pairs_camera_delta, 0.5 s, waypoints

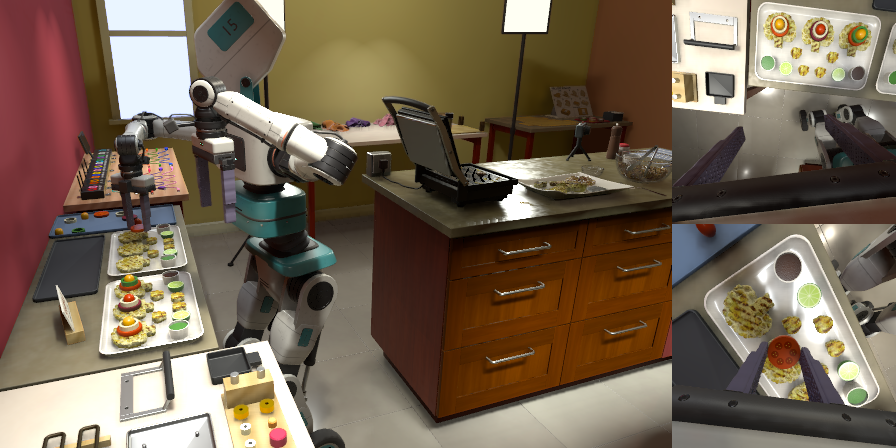R -624 6 1645, 0 94 35, 95 12 -31, 51. L -270 -35 1181, 0 94 34, -57 -28 77, 128. Base. Camera 648, 0 -94 -34

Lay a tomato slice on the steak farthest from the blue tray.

R: position x=+18 y=+45 z=-111 rotation rx=-0.5 ry=-0.1 rz=+0.1 grip=-1 | L: position x=+0 y=+0 z=+0 rotation rx=+0.1 ry=+0.0 rz=+0.0 | base forward=+0 left=+0 turn_left=+0.0
